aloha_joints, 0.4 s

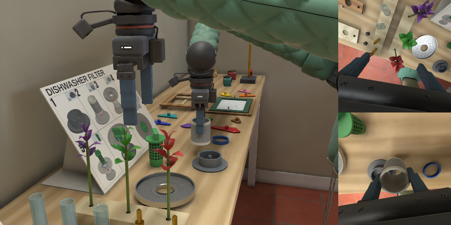R joints 116 23 -104 117 -70 76 -91, 591 72 100, 0 0 -100, 0 -100 0, 57. L joints 143 66 -123 104 113 -101 34, 669 484 280, 0 0 -100, 0 -100 0, 110. Torso joints 449. Camera 531 1015 440, 15 -94 -30, -99 -15 -2
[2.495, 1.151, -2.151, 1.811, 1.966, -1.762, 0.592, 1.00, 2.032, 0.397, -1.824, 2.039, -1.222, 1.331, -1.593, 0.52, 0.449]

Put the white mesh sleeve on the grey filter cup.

[2.494, 1.150, -2.151, 1.813, 1.966, -1.760, 0.594, 1.00, 2.037, 0.303, -1.792, 2.026, -1.200, 1.316, -1.513, 0.47, 0.450]
